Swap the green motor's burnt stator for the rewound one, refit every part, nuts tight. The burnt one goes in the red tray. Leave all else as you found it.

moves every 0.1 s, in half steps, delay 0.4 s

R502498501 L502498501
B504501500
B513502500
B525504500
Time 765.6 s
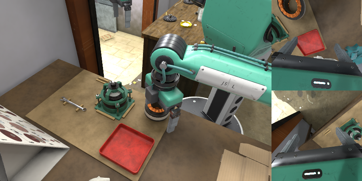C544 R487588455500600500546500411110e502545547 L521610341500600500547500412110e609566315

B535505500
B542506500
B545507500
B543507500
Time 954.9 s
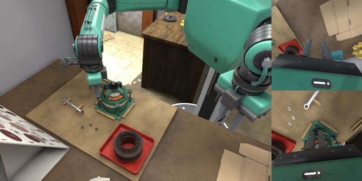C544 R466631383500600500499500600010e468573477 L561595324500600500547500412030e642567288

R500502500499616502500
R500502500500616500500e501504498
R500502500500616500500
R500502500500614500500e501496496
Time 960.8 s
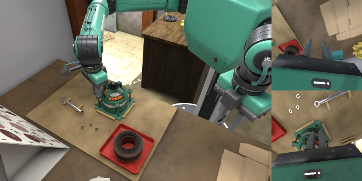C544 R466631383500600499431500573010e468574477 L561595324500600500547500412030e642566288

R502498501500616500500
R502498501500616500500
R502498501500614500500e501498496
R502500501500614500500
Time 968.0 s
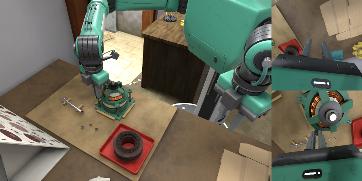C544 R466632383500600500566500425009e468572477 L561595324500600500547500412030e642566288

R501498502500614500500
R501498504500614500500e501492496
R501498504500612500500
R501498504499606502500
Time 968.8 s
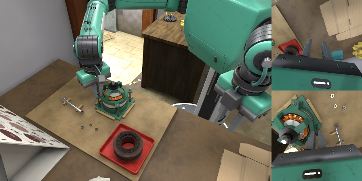C544 R466632383500600500410500457009e468570477 L561595324500600500547500412030e642566288

R501498504500494500508
R501498502500482500500
R501498502500444500500e501498496
R501500502500406500500
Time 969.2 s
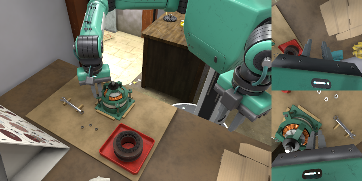C544 R466632383500600500403500475009e468570477 L561595324500600500547500412030e642566288

R501498502500390500500
R501498502500388500500e501502498
R499498502500386500500
R501498502500388500500
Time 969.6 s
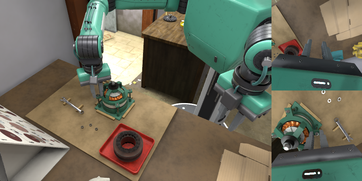C544 R466632383500600500410500456017e468570477 L561595324500600500547500412030e642566288

R501498502501388498500e501508498
R499498502500388500500
R499498502500388500500e501500496
R501498502500388500500
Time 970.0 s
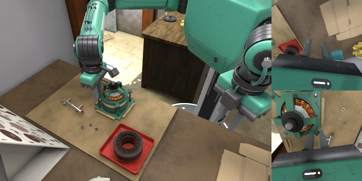C544 R466632383500600500485500401017e468572477 L561595324500600500547500412030e642566288

R501496502500388500500
R501498502500388500500e501502498
R499500502500388500500
R501498502500388500500
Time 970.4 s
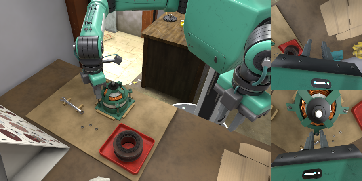C544 R466632383500600500565500424017e468572477 L561595324500600500547500412030e642567288

R501498502501386498500e501506498
R501498502501388498500
R501498502500388500500e501500496
R501500502498386499500
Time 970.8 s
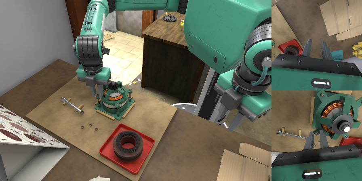C544 R466632383500600500600500500017e468573477 L561595324500600500547500412030e642567288

R501498502498386499500
R499498504500388500500e501502498
R501498502500388500500
R501498502500386500500e501502498
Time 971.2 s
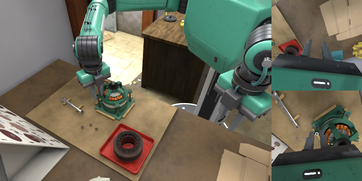C544 R466632383500600500573500568017e468573476 L561596324500600500547500412030e642567288

R501500502500386500500
R499498502498396499491
R501498502498434499500e501498498
R501496502500482500500
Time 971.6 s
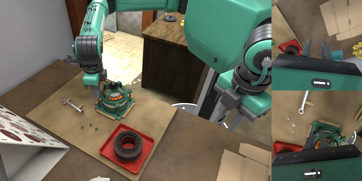C544 R466632383500600500485500599017e468574477 L561595324500600500547500412030e642566288

R501496502500542500500
R501496502499592502497
R501496502499610502500e501502498
R501498502500614500500
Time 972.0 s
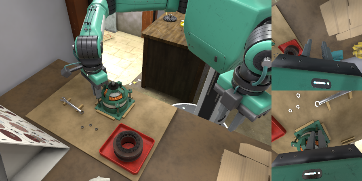C544 R466632383500600500432500573009e468574477 L561595324500600500547500412030e642566288

R501498502500614500500e501494496
R502498501500614500500
R502498501500614500500
R502498501500616500500e501498496
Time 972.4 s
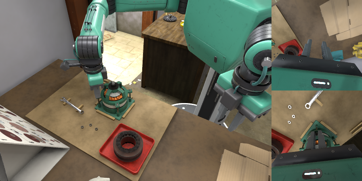C544 R466632383500600500491500600009e468574477 L561595324500600500547500412030e642566288

R502498501500614500500
R502498501499614502500
R502498501499614502500e501498498
R502498501500614500500
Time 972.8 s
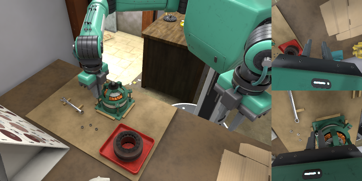C544 R466632383500600500571500571009e468573477 L561595324500600500547500412030e642567288

R502498501500614500500
R500498500500614500500e501498496
R500498500498614501500
R500498500499614502500
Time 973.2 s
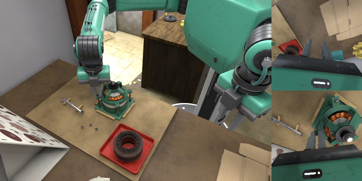C544 R466632383500600500600500491009e468573477 L561595324500600500547500412030e642566288

R499498502500614500500e501494496
R499498502499614502500
R499498502499614502500
R499498502498614501500
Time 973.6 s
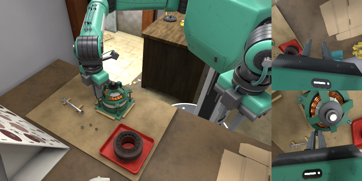C544 R466632383500600500557500418009e468572476 L561595324500600500547500412030e642566288

R501498502499614502500e501492496
R501498502500614500500
R501498502500616500500
R501498502499606502500e501496496
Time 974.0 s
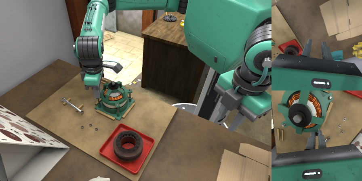C544 R466632383500600500474500403009e468572477 L561595324500600500547500412030e642567288

R501498502499566502500
R501498504500522500500
hold
hold
